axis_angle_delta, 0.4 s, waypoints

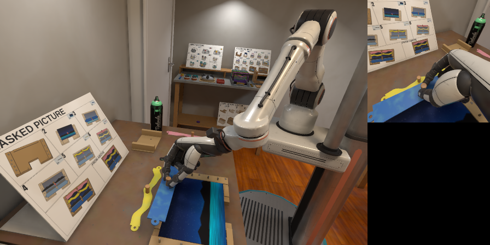R 431 598 87, 27 44 -86, 86 -52 0, 0, tips 29 52 177, 30 82 175, 8 51 102, -13 47 96, -28 48 88. Base. Camera 219 1039 519, 35 -83 -43, -90 -42 7

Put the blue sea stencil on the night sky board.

position: -14.3 -2.5 0.5; rotation: -0.43 0.68 -0.59 0.9; thumb: 0.2 1.4 -0.5; index: 0.0 -1.0 -0.3; middle: 0.0 -0.1 0.0; ring: 0.0 0.0 -0.2; little: 0.2 0.0 0.1
base: 0.0 0.0 0.0
